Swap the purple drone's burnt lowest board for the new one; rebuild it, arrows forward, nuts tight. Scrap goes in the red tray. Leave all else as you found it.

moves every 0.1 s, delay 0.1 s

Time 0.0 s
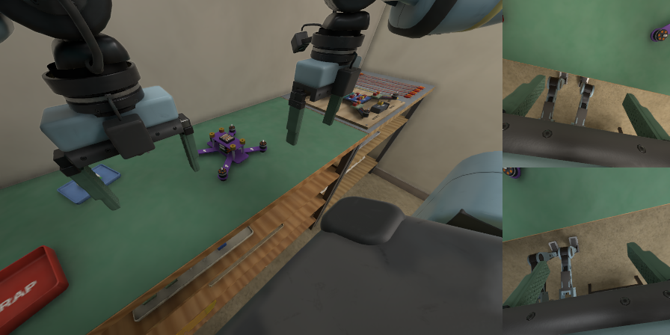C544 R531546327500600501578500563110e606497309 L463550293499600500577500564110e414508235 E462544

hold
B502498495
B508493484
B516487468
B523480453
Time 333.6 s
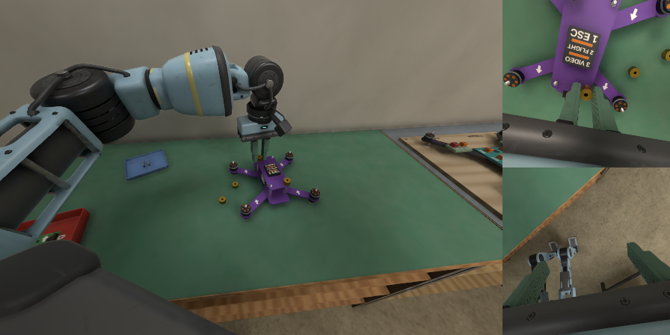C544 R600547257500600501595500468110e626497184 L505580344500600499401500490017e434530317 E519544

L500500500501558499500e499501500
L501500500500559499500
L501500500500559499500
L501500500500559499500
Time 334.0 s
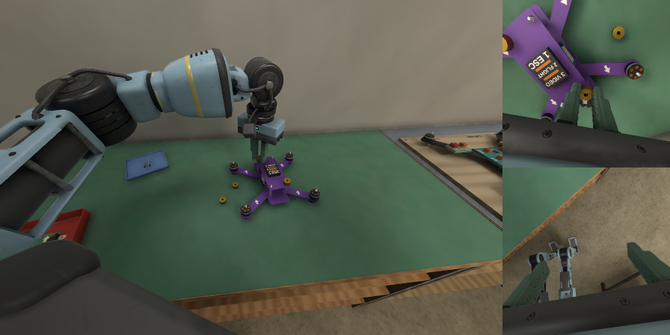C544 R600548257500600501595500468110e626497184 L505581345500600500428500569017e434532317 E519544

L501500500500559499500
L501500499500559499500
L501500499500559499500e499500500
L501500499500559499500
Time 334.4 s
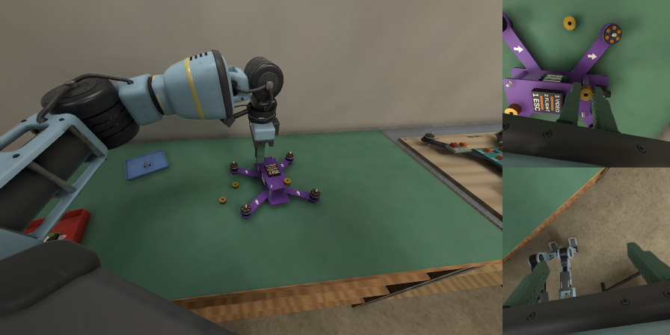C544 R600548257500600501595500468110e626497184 L505581345500600500507500600017e434533317 E519544

L500500499500559499500
L500500499499559500500
L500500499500559500500
L500500499500559500500
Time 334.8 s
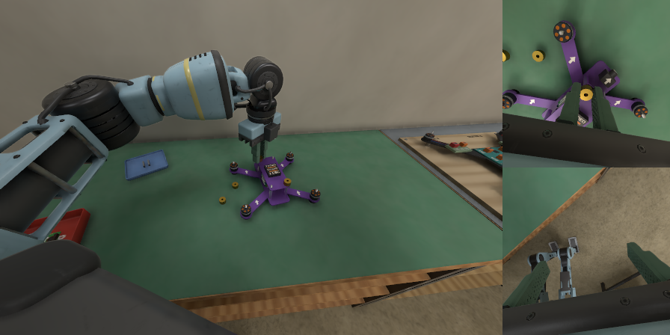C544 R600547257500600501595500468110e626497184 L505581345500600500581500558017e434534317 E519544

L500500500500559500500
L500500500500559500500e501499500
L500500500500559500500
L500500500500560499500
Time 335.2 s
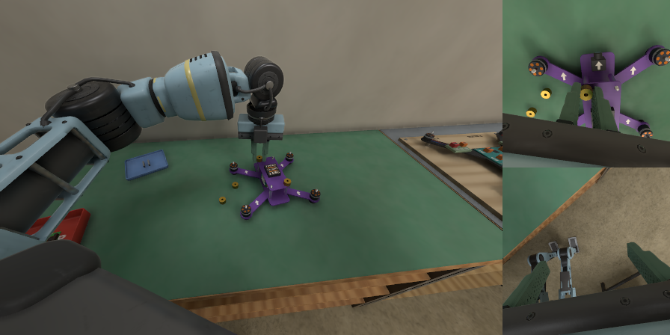C544 R600547257500600501595500468110e626497184 L505581345500600500597500474017e434534317 E519544

L499500500500559499500
L499500500500555500500
L499500500500535500500
hold
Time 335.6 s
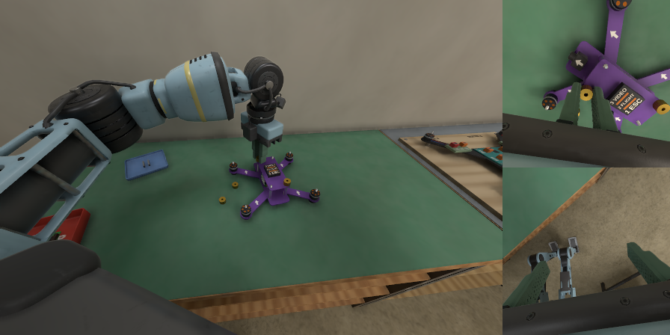C544 R600547257500600501595500468110e626497184 L505581344500600500555500416017e434536317 E519544

L499500500500502500500
hold
L500500500500500500510
L500500500500500500508
hold
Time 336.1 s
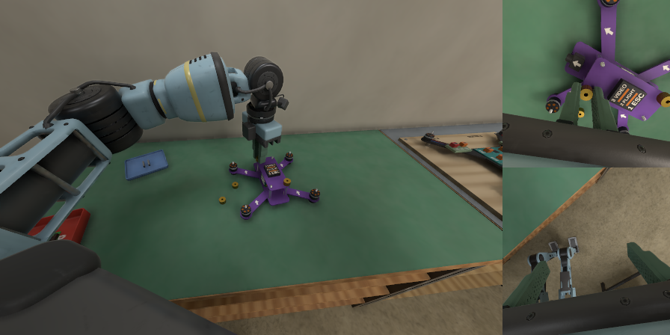C544 R600547257500600501595500468110e626497184 L505581345500600500553500415025e434536317 E519544

hold
L500500500500496500500
L500500500500475500500
L500500500500454500500
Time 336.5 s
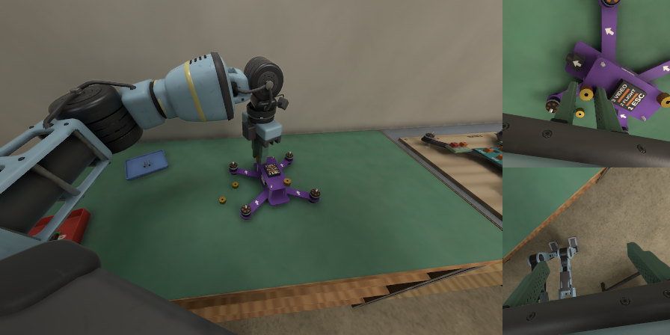C544 R600547257500600501595500468110e626497184 L505581345500600500565500424025e434536317 E519544

L500500500500443500500e500496500
L500500500500441501500
L500499500499441500500
L500500500500441500500
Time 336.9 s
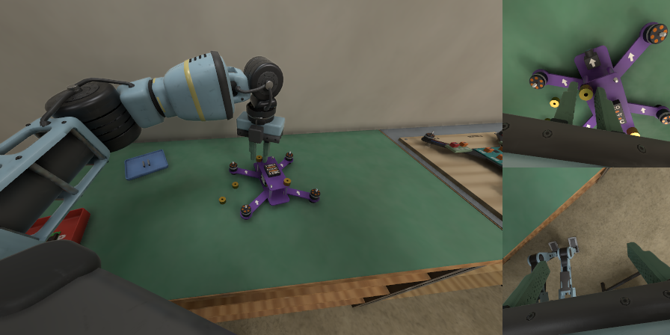C544 R600547257500600501595500468110e626497184 L505581344500600500599500489025e434535317 E519544

L500500500500441500500
L500500500500442500500e500496500
L500500500500442500500
L500500500499441501500
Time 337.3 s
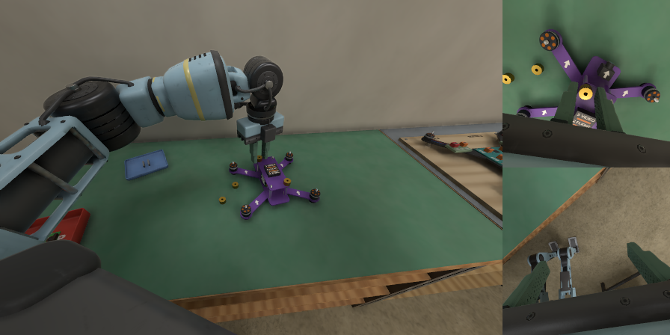C544 R600547257500600501595500468110e626497184 L505580344500600500572500569025e433533317 E519544

L500500500499440500500
L500500500500441500500
L500500500500442501500e499495499
L500500500500441501500
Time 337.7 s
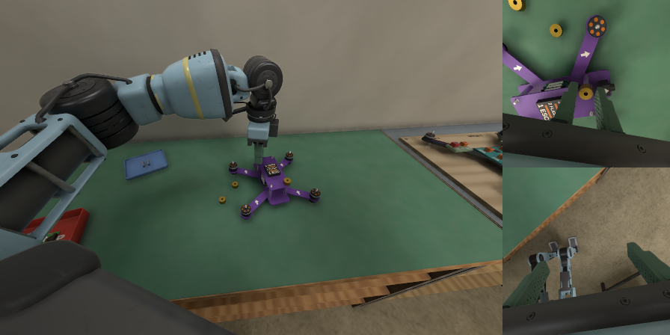C544 R600547257500600501595500468110e626497184 L505580344500600500493500600025e433532317 E519544

L501500500500441500500
L500501500500442500500
L500500500500441500500
L500499500499441500500e500494500
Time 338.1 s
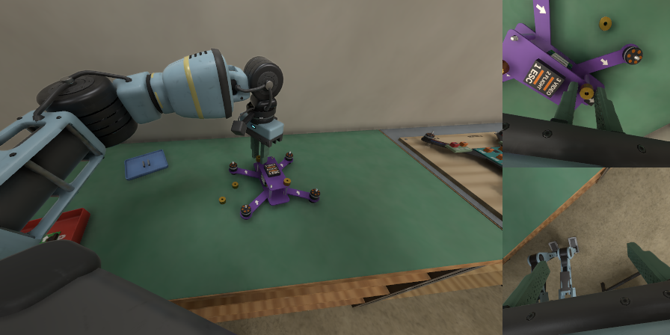C544 R600547257500600501595500468110e626497184 L505581345500600500419500558025e433532317 E519544

L500499500499441501500
L500500500500441501500
L500501500500441501500
L500500500500441500500
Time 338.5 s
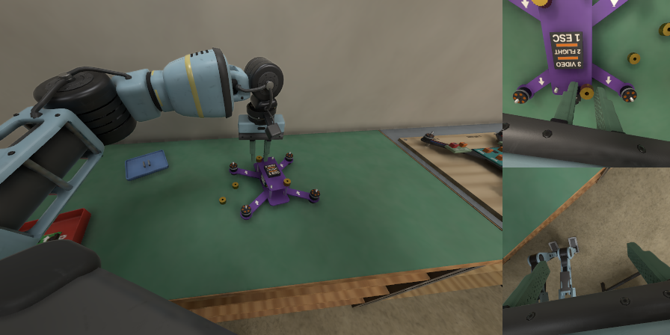C544 R600548257500600501595500468110e626497184 L505581345500600500403500474025e434530317 E519544

L500500500500441500500e500494499
L500500500500441501500
L500499500500442500500
L500500500500446500500
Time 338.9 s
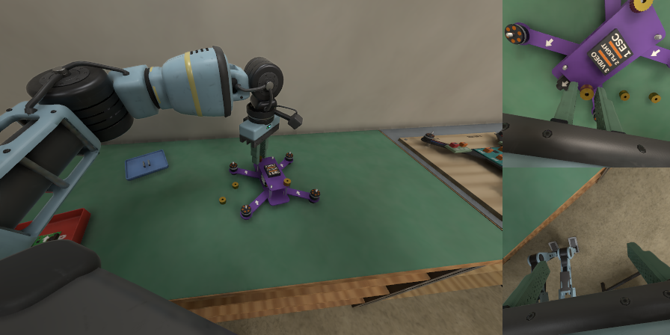C544 R600548257500600501595500468110e626497184 L505581345500600500458500409025e434528316 E519544

L499500500499465500500
L500500500
L500500500500498500500
hold
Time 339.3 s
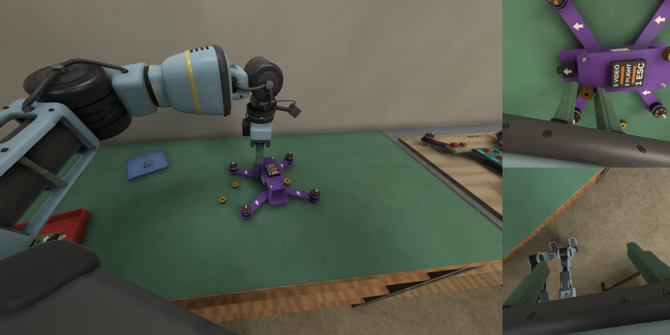C544 R600548257500600501595500468110e626497184 L505581345500600500499500400025e434527316 E519544

hold
L500500500500500500489
hold
hold
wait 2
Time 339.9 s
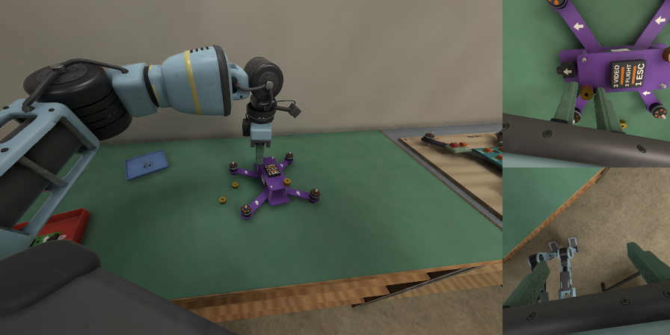C544 R600548257500600501595500468110e626497184 L505581345500600500499500400018e434527316 E519544

hold
L500500500500504500500
L500500500500525500495
L500500500500547500500
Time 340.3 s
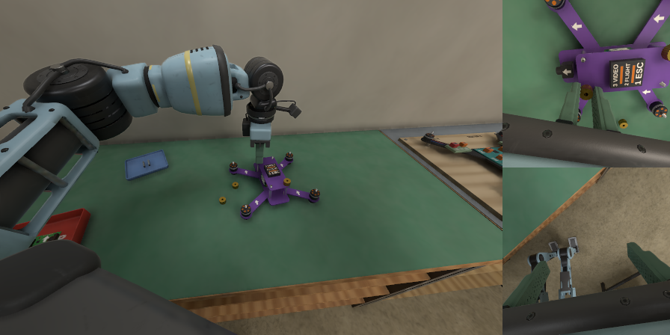C544 R600548257500600501595500468110e626497184 L505581345500600500483500401017e434528316 E519544

L500500500500556500500e499503500
L500500500500558499500
L500500500500559499500
L500500501500559499500
